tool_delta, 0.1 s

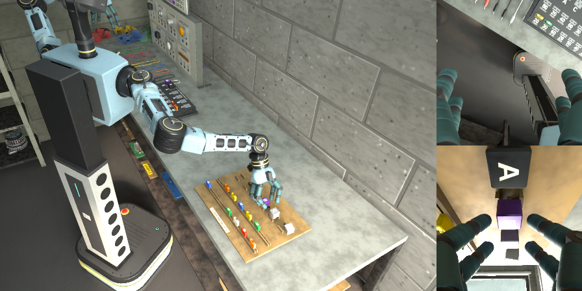R 188 923 831, 23 89 -40, 87 0 49, 38, tips 19 -27 131, 19 27 131, -19 27 131, -19 -27 131. L -531 566 1635, 0 100 0, 86 0 -51, 112, tips 19 66 131, 19 -66 131, -19 -66 131, -19 66 131. Base. Camera 1828, 1 63 78, 100 -1 0

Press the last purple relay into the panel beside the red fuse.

R500500500500500500498t500503500i500497500m500497500r500503500 L500500500500500500500 B500500500
